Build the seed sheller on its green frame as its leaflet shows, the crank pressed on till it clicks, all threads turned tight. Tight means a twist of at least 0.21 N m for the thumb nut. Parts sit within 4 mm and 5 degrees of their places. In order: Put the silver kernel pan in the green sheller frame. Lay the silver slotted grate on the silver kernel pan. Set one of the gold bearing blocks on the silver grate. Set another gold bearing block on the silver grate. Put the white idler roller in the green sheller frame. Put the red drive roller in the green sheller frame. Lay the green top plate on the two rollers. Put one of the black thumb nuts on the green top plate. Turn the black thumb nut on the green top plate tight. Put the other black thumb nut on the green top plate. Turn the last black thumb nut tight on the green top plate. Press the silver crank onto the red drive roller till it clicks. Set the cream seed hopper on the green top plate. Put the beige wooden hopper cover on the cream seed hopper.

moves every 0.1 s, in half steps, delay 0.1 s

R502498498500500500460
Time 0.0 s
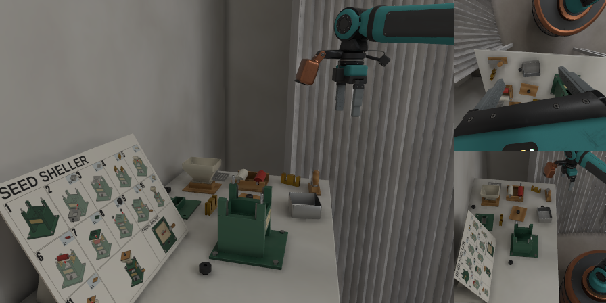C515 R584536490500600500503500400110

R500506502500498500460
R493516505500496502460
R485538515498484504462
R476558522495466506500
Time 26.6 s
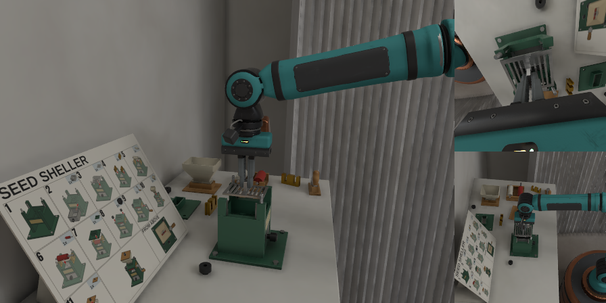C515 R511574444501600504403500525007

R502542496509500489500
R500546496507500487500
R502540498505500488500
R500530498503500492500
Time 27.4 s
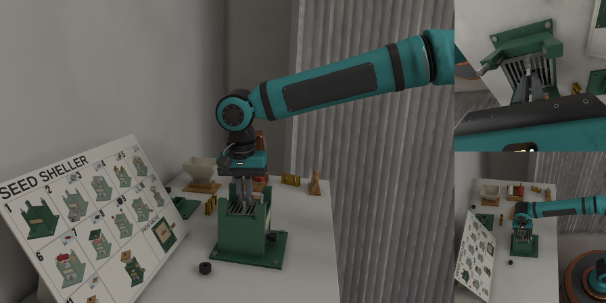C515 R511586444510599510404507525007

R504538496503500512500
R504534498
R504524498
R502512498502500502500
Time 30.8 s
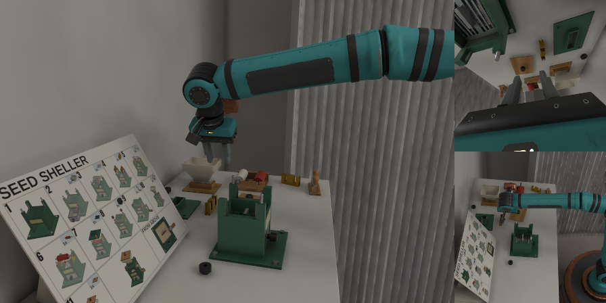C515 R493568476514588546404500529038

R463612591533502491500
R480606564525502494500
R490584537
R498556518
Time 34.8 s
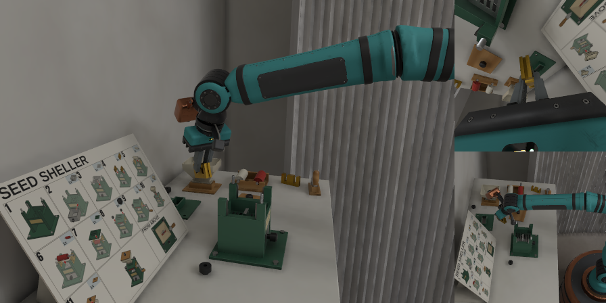C515 R483570466479591536417503444015

R582466379504420518500
R586472379508422519500
R585488383510432519500
R580508393510446517500
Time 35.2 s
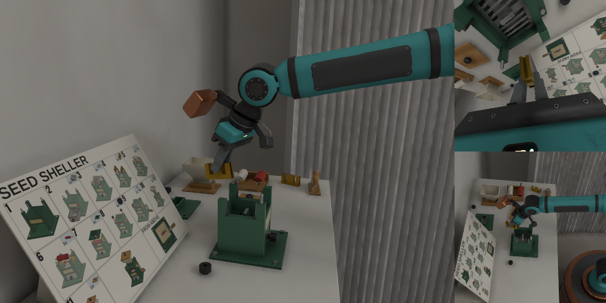C515 R495564447457587523451499413015

R562526421507466513500
R541534452
R520528478
hold
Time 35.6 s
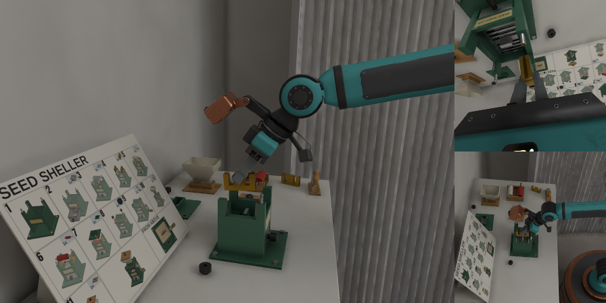C515 R506567432445582515473500404015

hold
hold
hold
R502504498
R502510498
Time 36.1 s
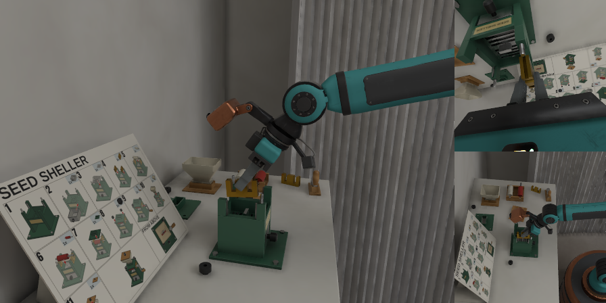C515 R507569431445583515474500403015

R500514500
R498514500500498500500
R498510500
R498510500500500502500
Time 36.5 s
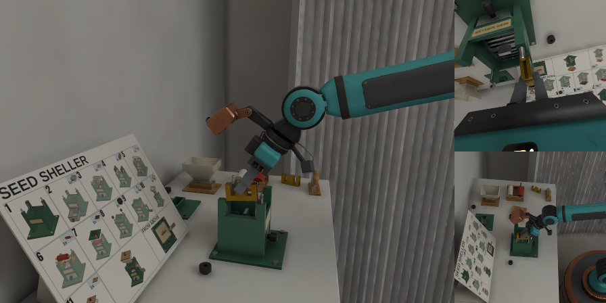C515 R506572431445583515474500403015

R502510500501500508500
R504514500503500512500
R506518499505500514500
R506524499505500513500
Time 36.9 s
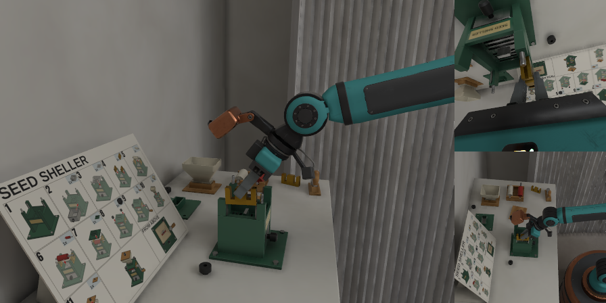C515 R506574431442580515474500403015

R504530498503500510500
R504534498
R502530500
R504522500
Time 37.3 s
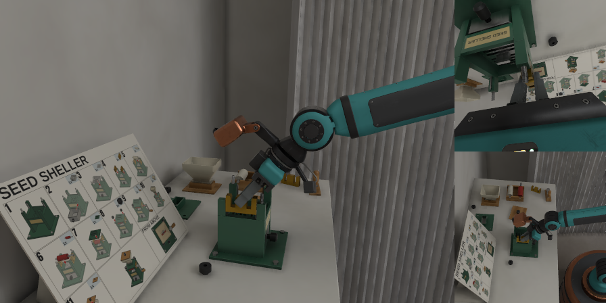C515 R506580431438577516474500403015

R502510500
hold
R502498498
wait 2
R502500500500500500510
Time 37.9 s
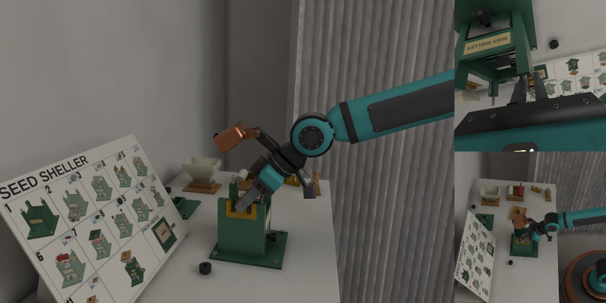C515 R507582431438577516474500403015

hold
hold
hold
R504490498
R508478497
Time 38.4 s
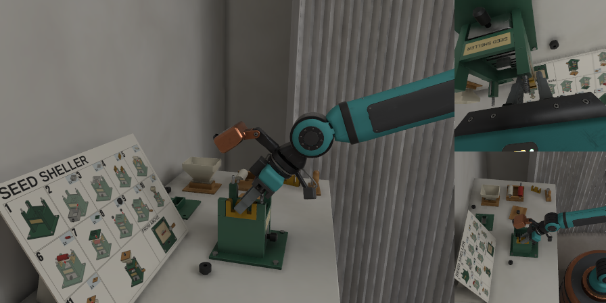C515 R507582431438577516474500403025

R516454496
R525430494
R533416511500502500512
R542416542500506502500
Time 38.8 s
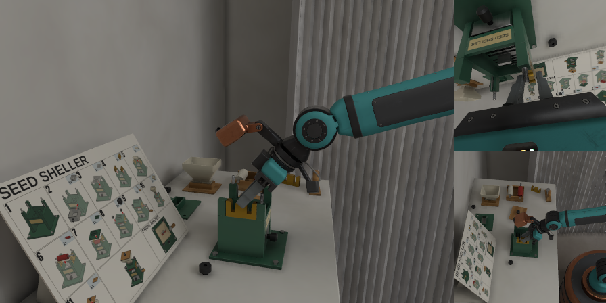C515 R508577431438577516474500403025

R549438583502510502500
R557470618502512504500
R563500640502514502500
R568518653502514504500
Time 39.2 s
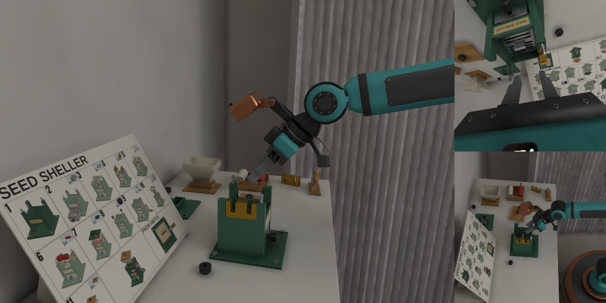C515 R516566441438576519471500404037

R570526655504516504500
R570530657504516504500
R570532655504516502500
R570532657504516502500
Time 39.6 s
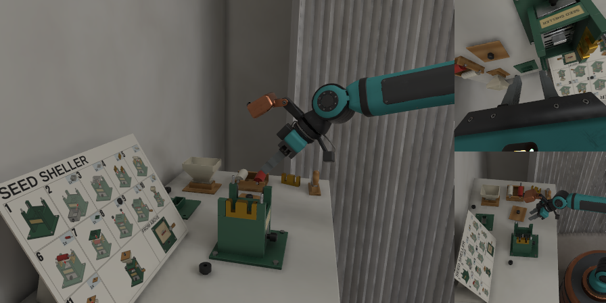C515 R526569465438574524463500407037

R572532657504516502500
R572532657504516502500
R572534657504516502500
R570532657504516504500
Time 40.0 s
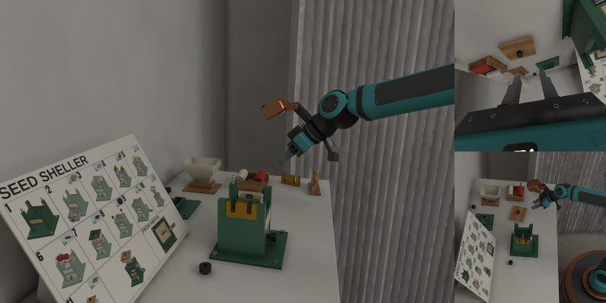C515 R537574490438573530456500410037

R570534657504516504500
R570534655504518504500
R570534655502518502500
R570534655502516502500
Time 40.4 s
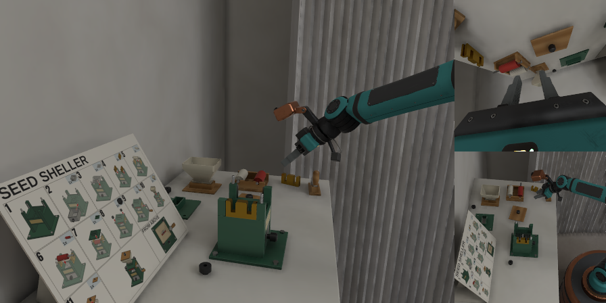C515 R548580516439571536449500414037

R566538651502514502500
R561540640504510502500
R549540617
R536534586502504500500
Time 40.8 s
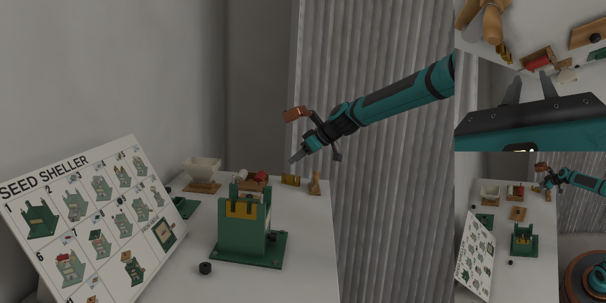C515 R559586540441570541442499418037

R521526550
R510514523
hold
hold
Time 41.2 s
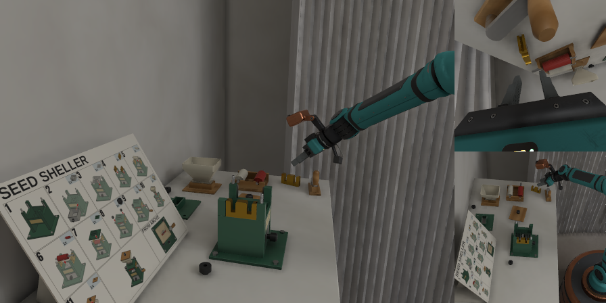C515 R563591552442569542441499419037

hold
R498510502
R493526505
R489546509
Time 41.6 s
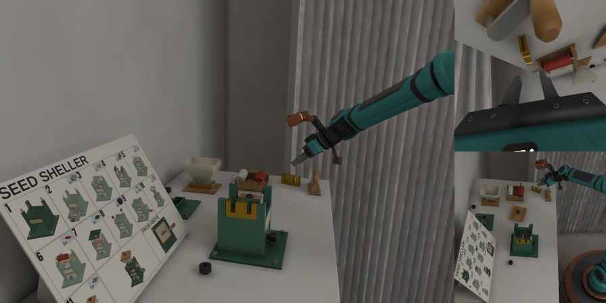C515 R563592552442569542441500419037

R485560513
R485562513
R485560511
R489546507502500500500
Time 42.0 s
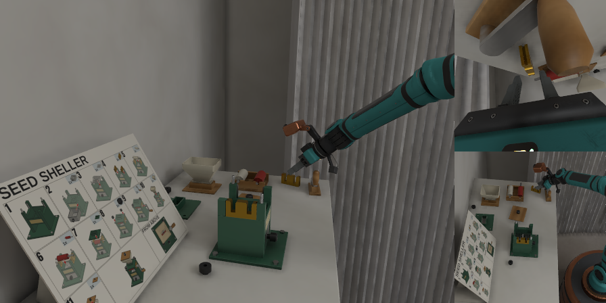C515 R561602554442569542441499419037

R491532505
R496518502
hold
hold
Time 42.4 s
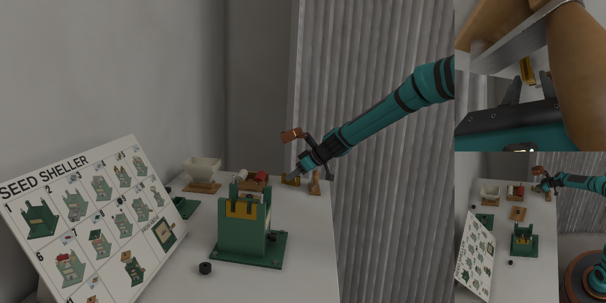C515 R559607555442569543441500419037

R502498498500502500462
hold
hold
hold
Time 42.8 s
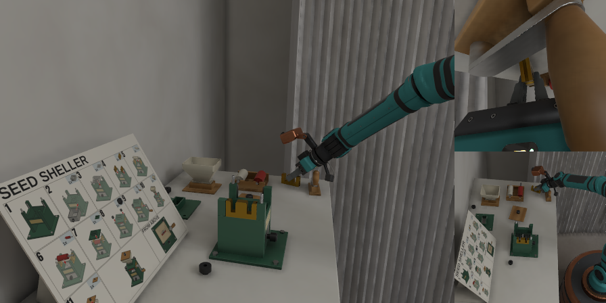C515 R559608555442569543440500420015

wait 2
R502482498
R501464494500498500500
R498432474500496500500
R497408445498492500500
R495400405498488500500
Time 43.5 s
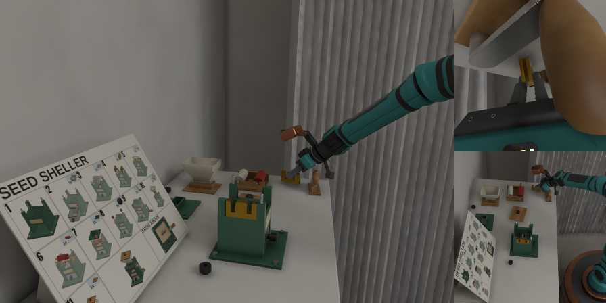C515 R559604554442569543441500419015

R492408373496484500500
R488428350496480498500
R487442338494478497500
R485456334494478497500
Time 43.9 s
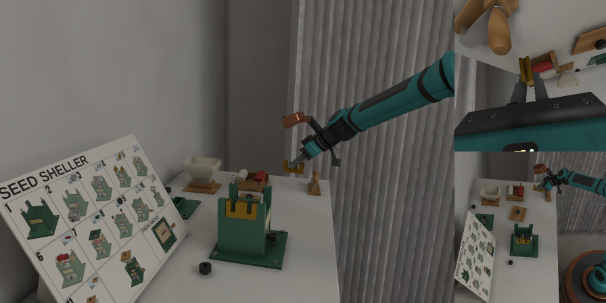C515 R557589537439570537447499415015

R482460332494478497500
R473462333496480496500
R463462334496480496500
R449460339496482496500
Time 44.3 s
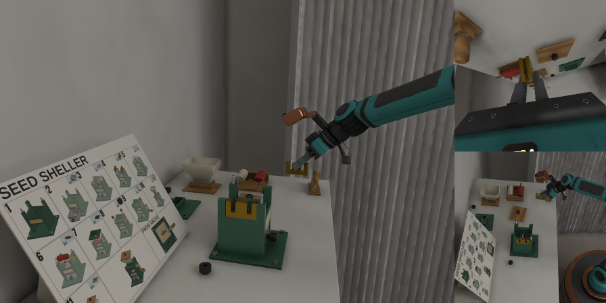C515 R554583510437573528457498410015

R436460345496482496500
R419456356498484496500
R404456366500484498500
R389454379500486498500
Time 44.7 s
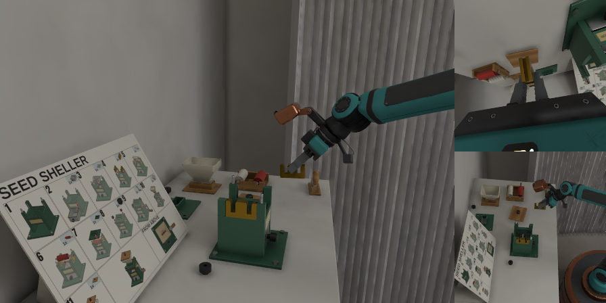C515 R544577485438575521466498406015

R380456388502488498500
R379462398502490500500
R386470409502492500500
R410486429
